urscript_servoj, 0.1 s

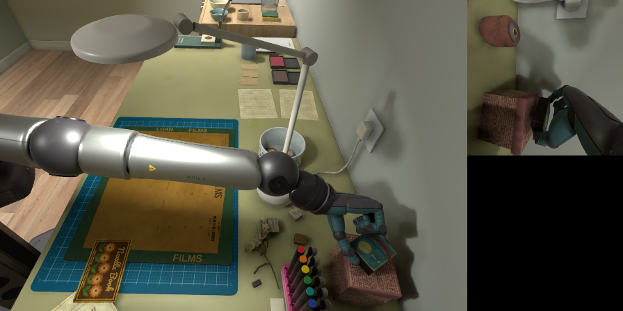R joints 51 82 43 17 -65 23 -37, 664 -652 885, -1 -79 -61, 99 -7 7, 39, tips 14 11 124, 15 84 125, 6 45 63, -10 43 56, -22 42 51. Torso joints 584. Camera 334 -672 1350, 40 56 -73, 82 -57 2
servoj([0.8862, 1.4365, 0.7588, 0.2979, -1.1353, 0.4101, -0.6431])
rq_move(152)
set_thumb([0.014, 0.011, 0.124])
set_index([0.015, 0.084, 0.125])
set_middle([0.006, 0.045, 0.063])
set_ring([-0.010, 0.043, 0.056])
set_little([-0.022, 0.042, 0.051])
set_torso([0.584])

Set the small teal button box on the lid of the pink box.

servoj([0.8878, 1.4396, 0.7477, 0.3072, -1.1414, 0.4001, -0.6257])
rq_move(193)
set_thumb([0.014, 0.022, 0.123])
set_index([0.016, 0.073, 0.125])
set_little([-0.021, 0.041, 0.051])
